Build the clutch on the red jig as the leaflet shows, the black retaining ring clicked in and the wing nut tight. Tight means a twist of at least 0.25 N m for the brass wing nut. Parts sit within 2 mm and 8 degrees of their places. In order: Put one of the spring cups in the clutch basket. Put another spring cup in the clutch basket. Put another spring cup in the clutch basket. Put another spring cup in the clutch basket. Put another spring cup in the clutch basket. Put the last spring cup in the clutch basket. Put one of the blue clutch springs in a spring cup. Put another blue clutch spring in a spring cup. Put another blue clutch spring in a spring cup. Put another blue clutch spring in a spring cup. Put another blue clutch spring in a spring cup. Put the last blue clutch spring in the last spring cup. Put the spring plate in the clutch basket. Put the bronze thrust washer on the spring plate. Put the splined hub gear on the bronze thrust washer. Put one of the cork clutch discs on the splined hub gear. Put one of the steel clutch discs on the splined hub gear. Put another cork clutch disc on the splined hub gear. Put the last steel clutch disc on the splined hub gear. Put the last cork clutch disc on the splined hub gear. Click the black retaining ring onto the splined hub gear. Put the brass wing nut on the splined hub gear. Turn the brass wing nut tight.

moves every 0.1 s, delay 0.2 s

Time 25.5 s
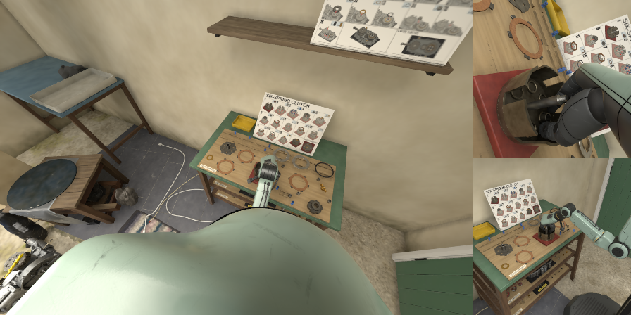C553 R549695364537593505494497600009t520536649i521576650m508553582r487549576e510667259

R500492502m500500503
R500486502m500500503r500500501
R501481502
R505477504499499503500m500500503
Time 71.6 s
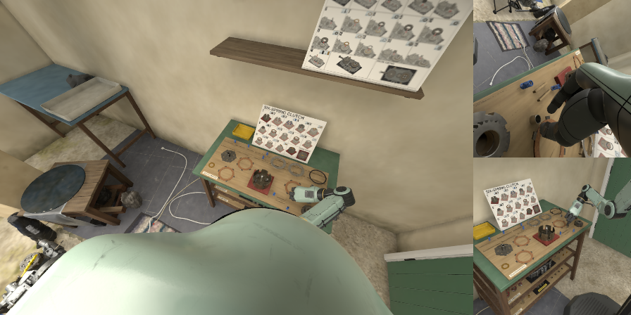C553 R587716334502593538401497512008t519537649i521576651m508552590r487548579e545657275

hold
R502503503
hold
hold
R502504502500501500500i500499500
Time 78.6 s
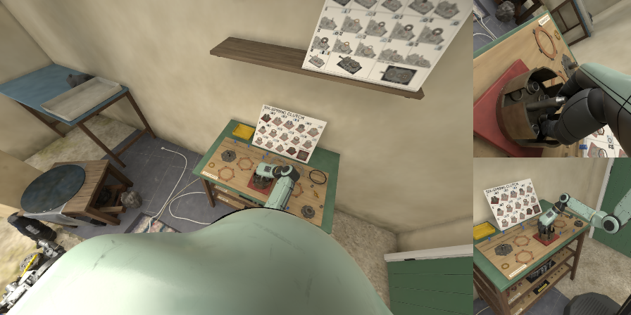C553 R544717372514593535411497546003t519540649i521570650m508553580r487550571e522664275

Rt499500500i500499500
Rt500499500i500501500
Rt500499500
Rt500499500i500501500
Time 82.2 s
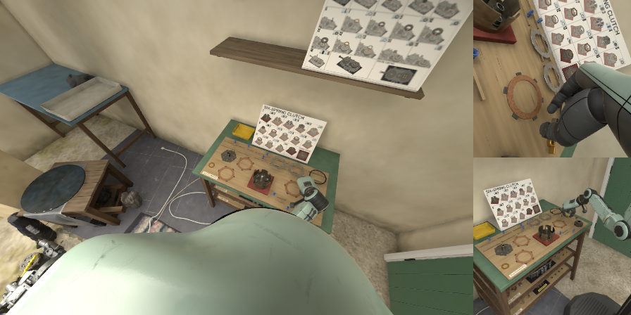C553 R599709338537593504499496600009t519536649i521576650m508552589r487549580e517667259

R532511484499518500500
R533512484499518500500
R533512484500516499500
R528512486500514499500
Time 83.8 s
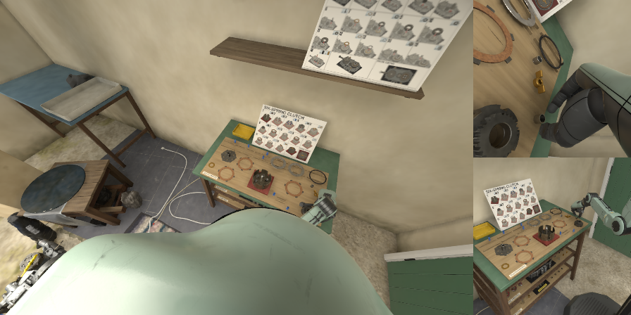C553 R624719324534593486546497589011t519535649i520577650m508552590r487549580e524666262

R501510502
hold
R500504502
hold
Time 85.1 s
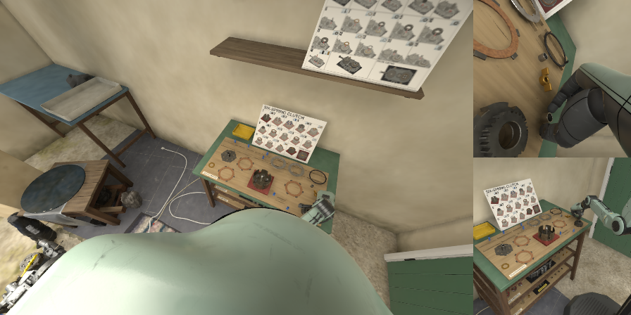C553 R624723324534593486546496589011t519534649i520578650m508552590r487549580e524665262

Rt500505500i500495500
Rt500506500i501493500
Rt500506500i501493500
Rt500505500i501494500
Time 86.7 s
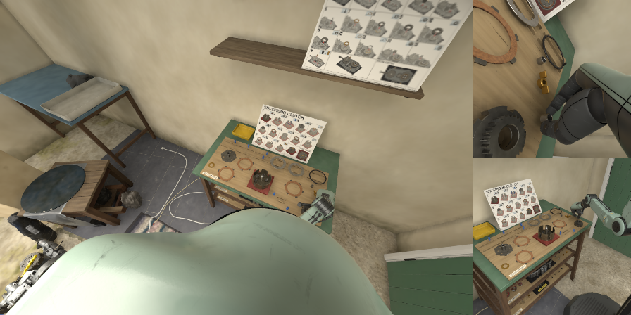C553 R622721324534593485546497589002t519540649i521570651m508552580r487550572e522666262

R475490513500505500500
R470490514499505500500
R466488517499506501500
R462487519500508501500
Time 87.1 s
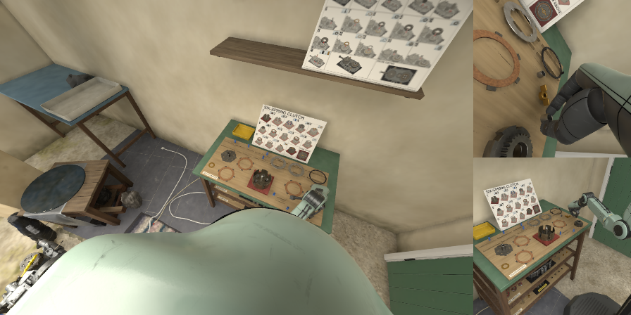C553 R612714329534593483552496585003t519540649i521570651m508553579r487550570e518666260

R459487520500509500500
R458488520499509500500
R457488521500509501500
R457490521500509501500
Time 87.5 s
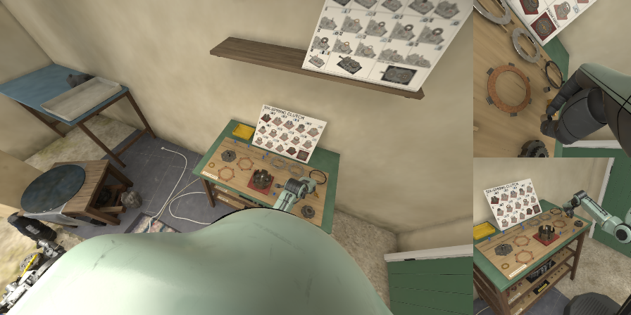C553 R594707336532592479562496578003t519540649i521570651m508553579r487550570e513667259

R457494521499509501500
R456497522499509501500
R455499523499509501500
R455500523499509501500
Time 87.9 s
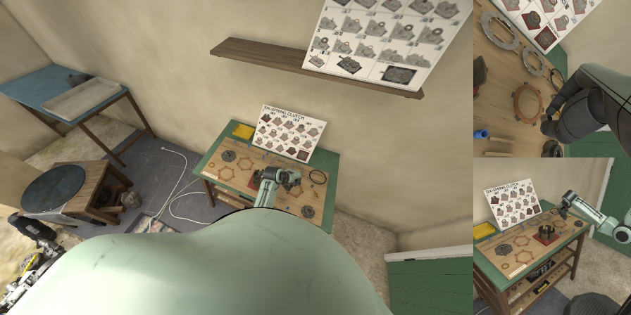C553 R574701345529593475572496569003t519540649i521570651m508553579r487550570e511667261

R457503521500509501500
R462505519500507501500
R469506516499505501500
R476508513499504501500
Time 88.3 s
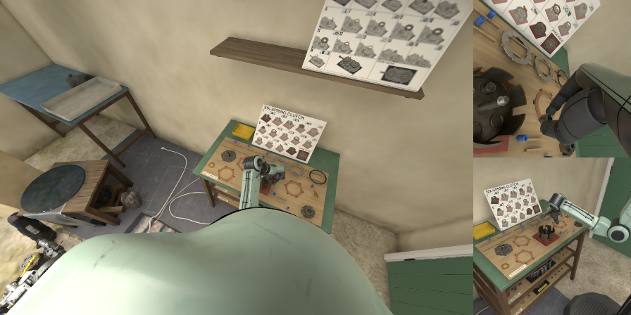C553 R555701353525593472581495558003t519540649i521570651m508553579r487550570e510666269

R485507510
R494505506
hold
R500503502500500501500
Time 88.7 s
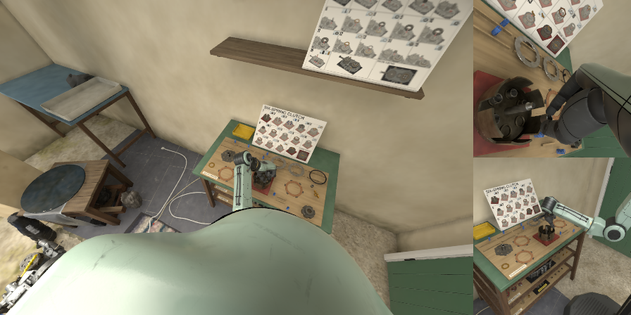C553 R546702357524593470584496555003t519540649i521570651m508553579r487550570e508665275

hold
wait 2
R499503503
R498503504
hold
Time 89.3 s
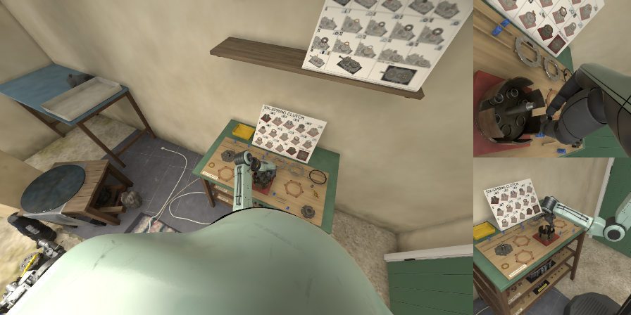C553 R546702357523593470584497554003t519540649i521570651m508553579r487550570e508665275

hold
hold
R500507503
R500511503
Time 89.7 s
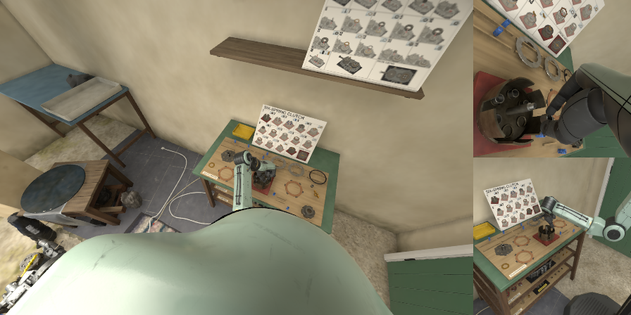C553 R545702357523593470584497555003t519540649i521570651m508553579r487550570e508665276

R500516503
R500519503
R499519503
R499519503
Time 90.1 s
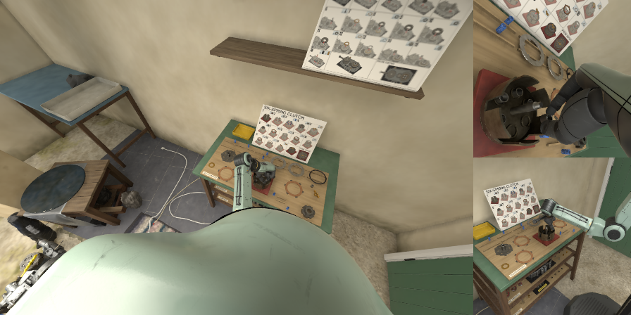C553 R546706357522593470584497554003t519540649i521570651m508553579r487550570e508665275

R499518503
R500516502
R500514503
R499512502
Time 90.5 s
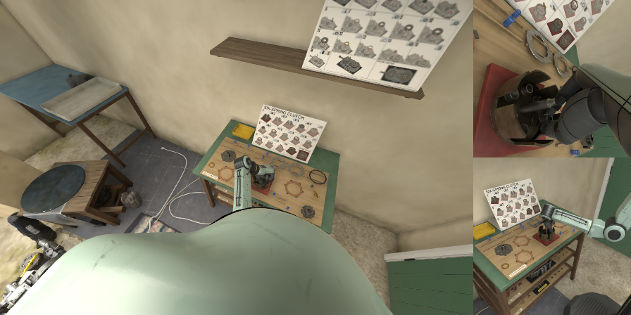C553 R545713357523593470584497554003t519540649i521570651m508553579r487550570e508665275

R499509503
R499508503
R500506503
hold
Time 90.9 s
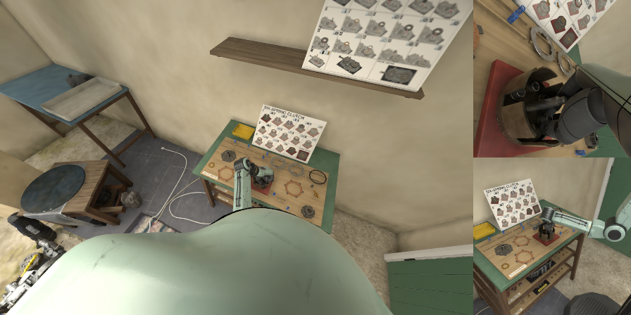C553 R545717357523593470584497554003t519540649i521570651m508553579r487550570e508665275

hold
hold
R499503502t501506499i501494498
Rt500502500i500498500
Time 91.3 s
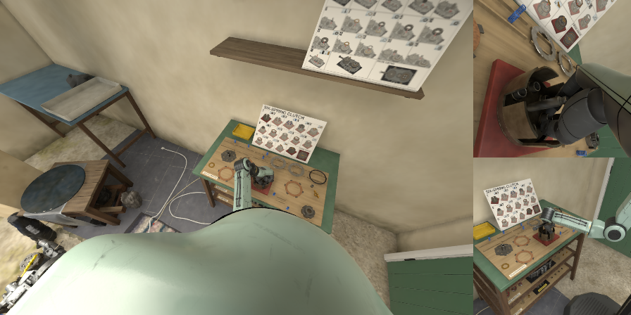C553 R546718357523593470584497555003t519540649i521570651m508553579r487550570e508665275

Rt500499500i500501500
hold
Rt500499500
Rt500499500i500501500
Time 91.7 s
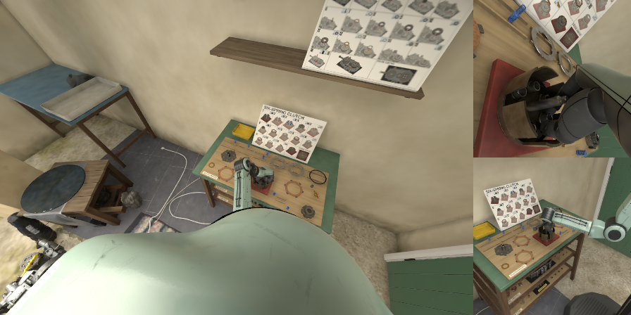C553 R545718357523593471584497555005t519539649i521572651m508553579r487550570e508665275

Rt500497500i499503500
Rt500496499i499507499m500500502r500499503
Ri499504499r500499506
Rt501500500m500500502r500499507
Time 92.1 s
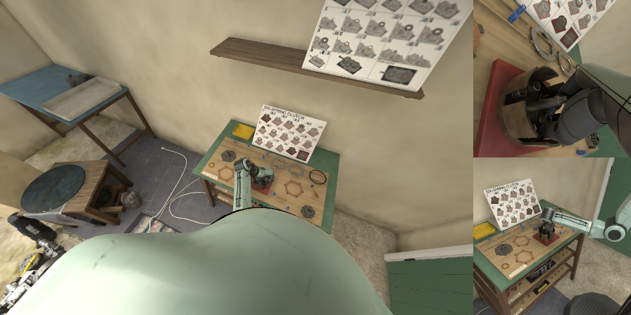C553 R545718357523593470584497555008t519537649i521574651m508553579r487550570e508665275

Ri500499500m500500503r500499506
Rt500502500
R500502503m500500503
R500499503m499500503r500500501
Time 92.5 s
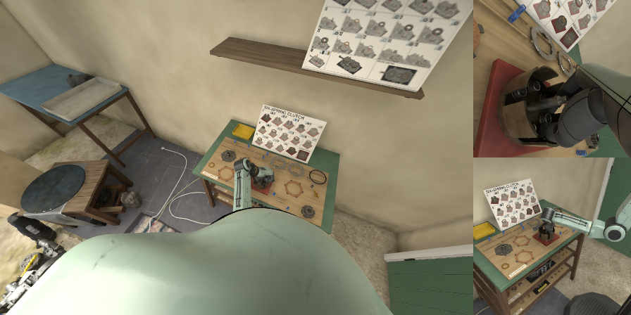C553 R545718357523593470584497555011t520535649i521577650m508553582r487549577e508665275

R499494503
R499489503m500500503r500500501
R500485502m500500503
R504481502499501500500
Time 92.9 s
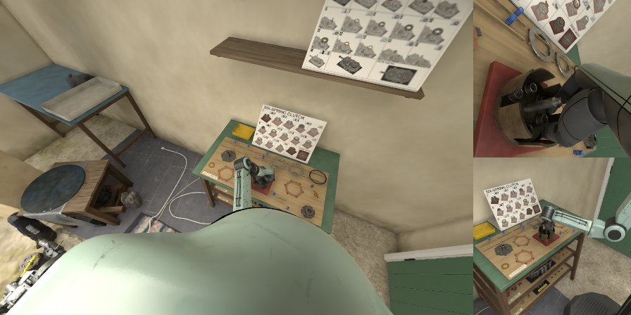C553 R546716357523593471584497555009t519537649i521576650m508553586r487549579e508665275

R509479503m500500502
R519482503500502500500
R530489503500504499500
R539499503499505499500
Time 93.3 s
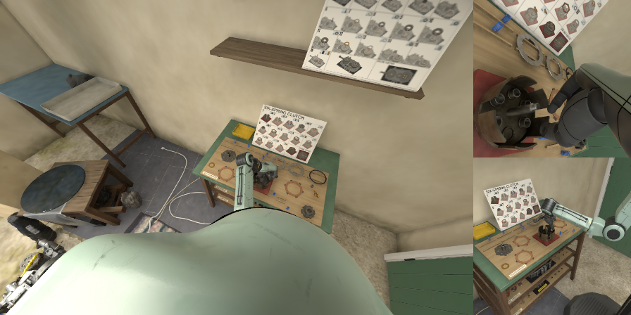C553 R548706357522593470584497554009t519537648i521576650m508553589r487548580e509665276

R544506503499506500500
R546510503500506500500
R547511503500507499500
R548511503500507499500
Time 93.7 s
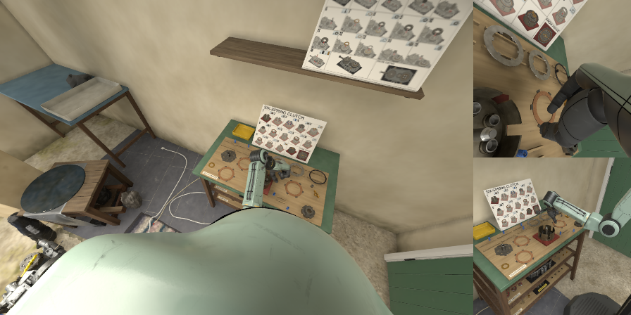C553 R567704357519593468589498546009t519537648i521576650m508553589r487549580e513663280

R548512503500507499500
R549512503500507499500
R549512504501506499500
R548514504501506499500
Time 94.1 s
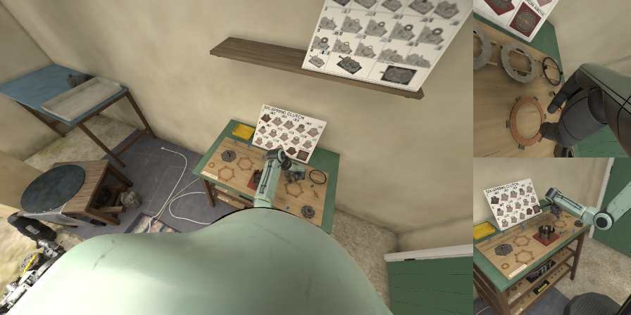C553 R588707356515593465593498536009t519537648i521576650m508553589r487549580e521660287

R547516504500506499500
R543516505500505499500
R536520504500504499500
R527523502499503500500
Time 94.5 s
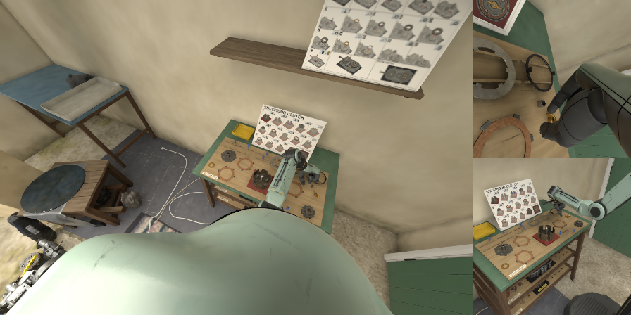C553 R606711356512593464596498528009t519537648i521576650m508553589r487549580e531654296

R518522500498502500500
R508519499
R501516499498500501500
hold
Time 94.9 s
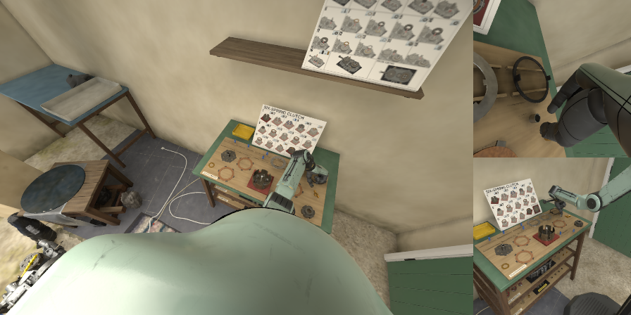C553 R619715357511593464597497523009t519537648i521576650m508553589r487549580e540648302

hold
hold
hold
hold
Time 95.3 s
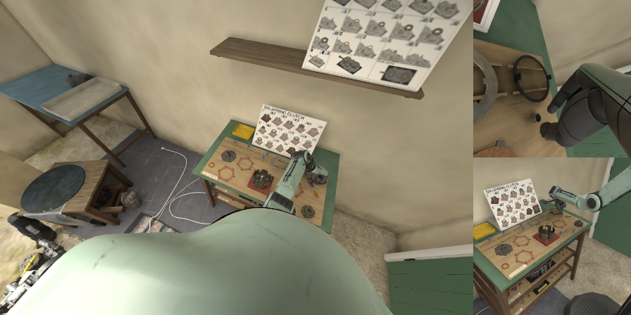C553 R620716356511593464597497523009t519537648i521576650m508553589r487549580e540648302

R500511500
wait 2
R499511501
hold
R500515501t500497500i500502500
R500522501
R499527500t500498500
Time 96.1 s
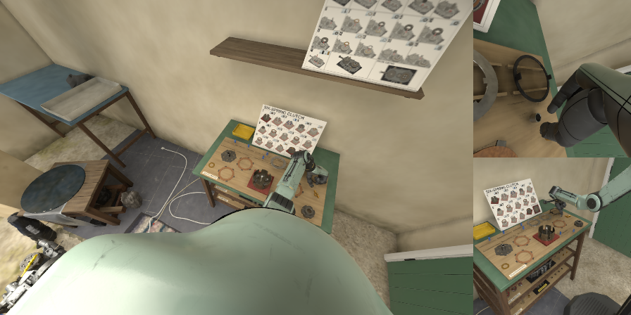C553 R620716356511593464597497523009t519537648i521576650m508553589r487549580e540648302

R498529498497500502500
R498528497496500502500
R497527496
R496525496
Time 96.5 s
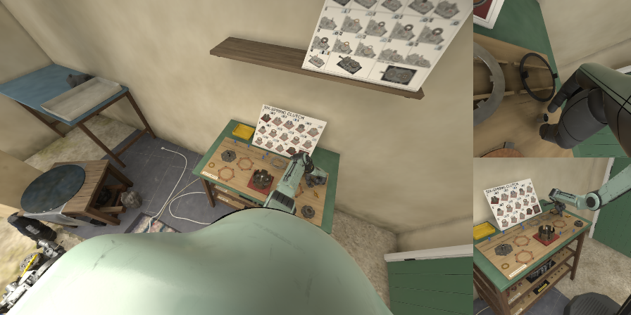C553 R620721357511593465597497523012t519534648i521578650m508553590r487549580e541647303

hold
hold
hold
R497520496t500504500i500496500
Rt500505500i500495500
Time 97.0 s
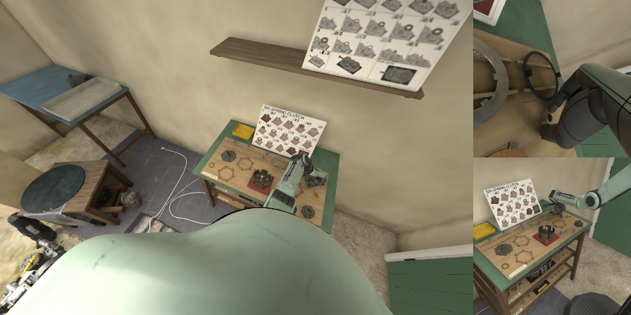C553 R620723357512593465597497523012t519534648i521578650m508553590r487549580e542646304

Rt500505500i500494500
Rt500504500i501494500
Rt500504500i501495500
Rt500501499i500497499
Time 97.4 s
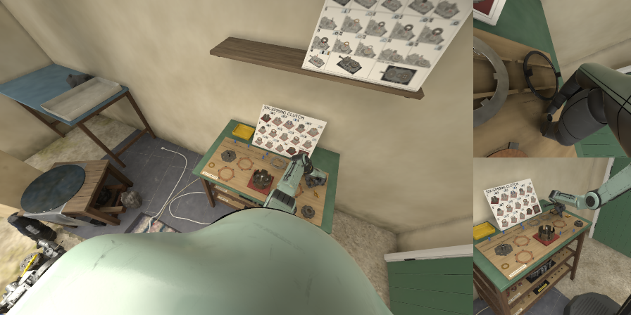C553 R620723357512593465597497523005t519538649i521573650m508553590r487549580e542646304

Rt501505498i501494497m500500497r500500497
Ri501494498m500499496r500500496
Rt501507499
Rm500500496r500500497
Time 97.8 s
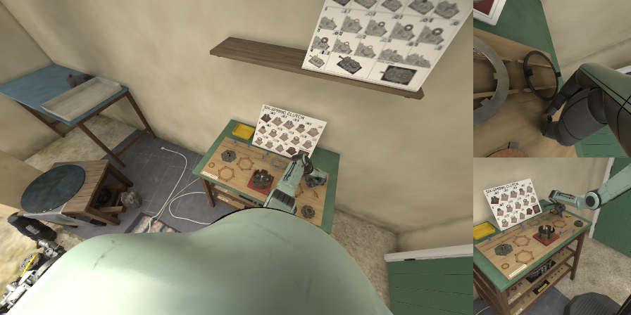C553 R620723357512593465597497523003t519539648i521570650m508553588r487549578e542646304

Rm500500496r500500497
Rm500500496r500500497
R497517497i501494498m500500496r500501497
R497514497
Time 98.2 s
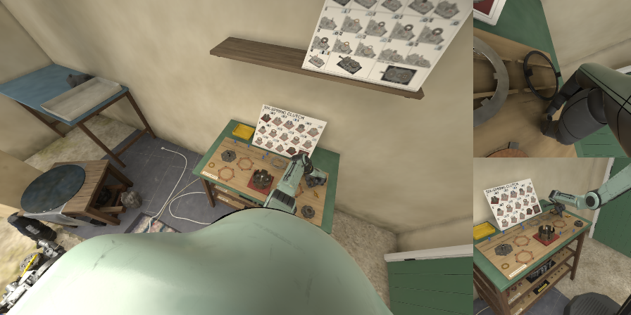C553 R620723357512593465597497523003t519540649i522571650m508553583r487549574e542646304

R498511497
R498509498m500501499r500501498
R498509499
hold
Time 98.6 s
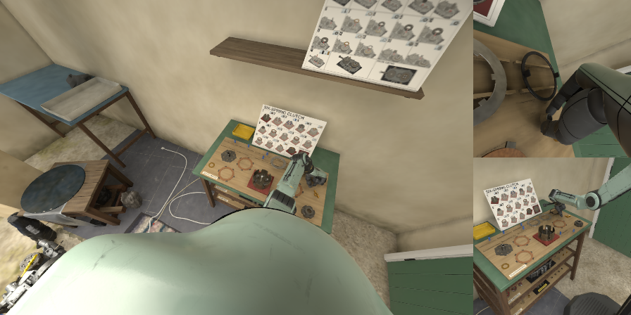C553 R620721356511593464597497523003t519540649i522570650m508553580r487550571e541647304

hold
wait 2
R499515498
R499511498e489513475
R498503498e489505475
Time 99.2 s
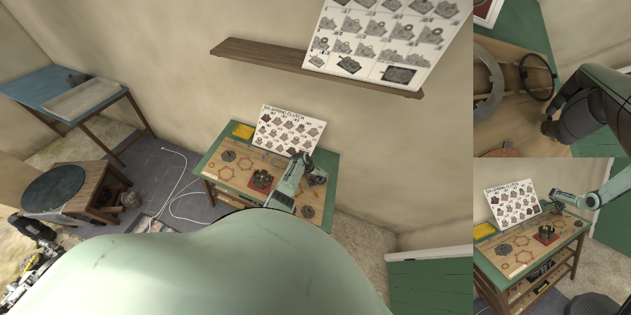C553 R620720357511593464597497523003t519539649i522570650m508554579r487550570e541647303

R498495499e488499475
R498491499e488498475
R498491498e488499474
R498495498t502506498i500495499e488499475
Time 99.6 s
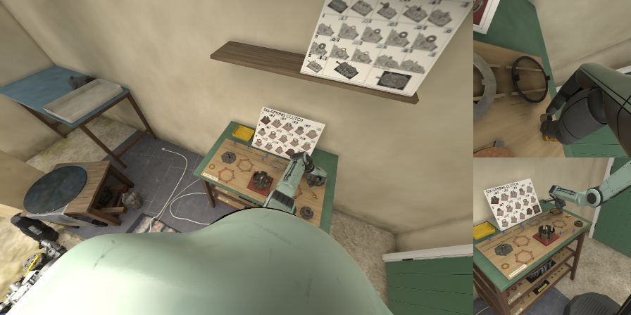C553 R620720356511593464597497523003t519539649i522570650m508554579r487550570e541647303

R498502498e490497477
R498510499
hold
hold
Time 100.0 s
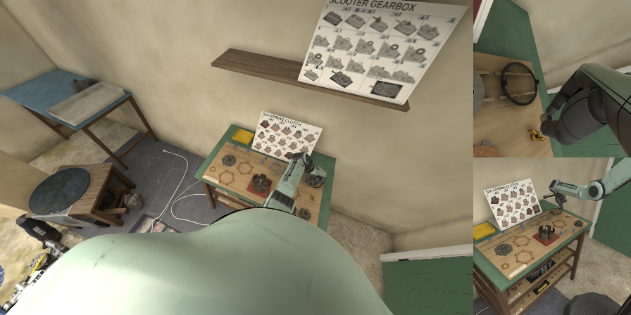C553 R620720357512593465597497523003t520540648i521571651m508554579r487550570e541648304

hold
hold
R487511497497503502500
R476504498497505502500
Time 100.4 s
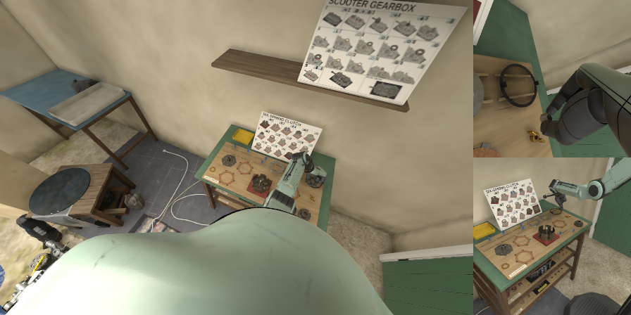C553 R620720357512593465597497523003t520540648i521571651m508554579r487550570e541647304

R465499500497507501500
R458493502498510500500
R455491503499512500500
R454491504499512500500
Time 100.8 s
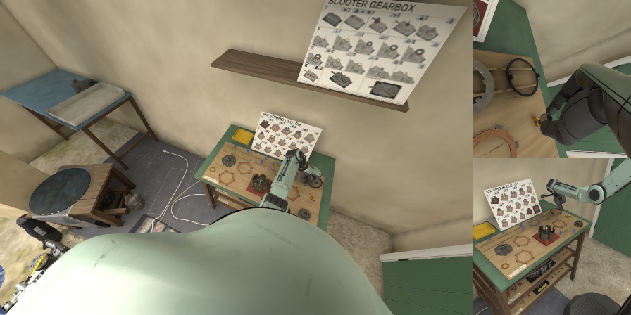C553 R608716357508593463599497514003t520540648i521571651m508554579r487550570e536650302

R454493505499513500500
R453495505499514501500
R452499504499513501500
R451502504499513501500
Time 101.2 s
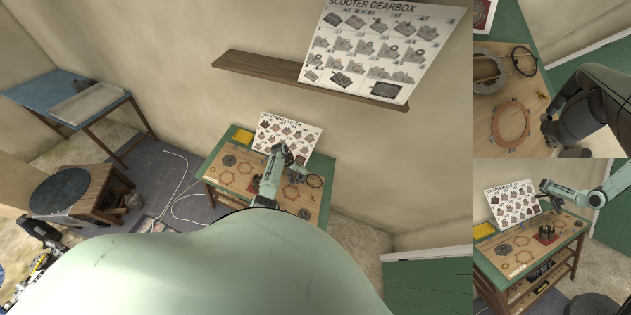C553 R587711356502593463600496496003t520540648i521571651m508554579r487550570e527652302

R451505504500513500500
R452507505502511500500
R452507503508507500500
R452510501513503500500
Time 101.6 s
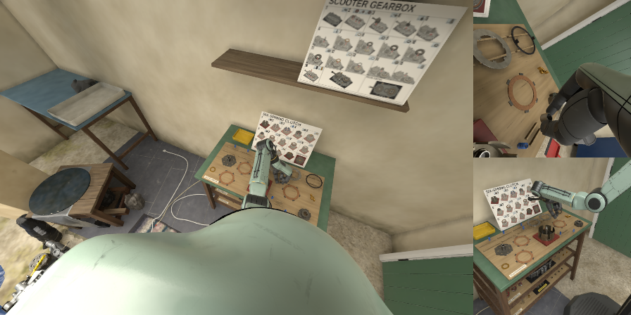C553 R564711356495593464597496477003t520540648i521571651m508554579r487550570e520653303

R457512500512502502500
R463513500509503503500
R471513502507503502500
R480511503504503502500
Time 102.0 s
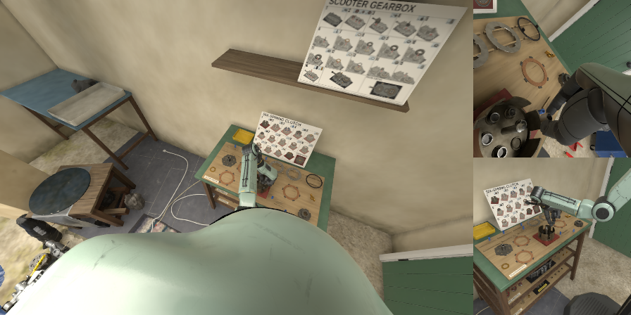C553 R545714356493598481596501471003t520540648i521571651m508554579r487550570e512658295

R490507504
hold
R499504504500500501500
hold
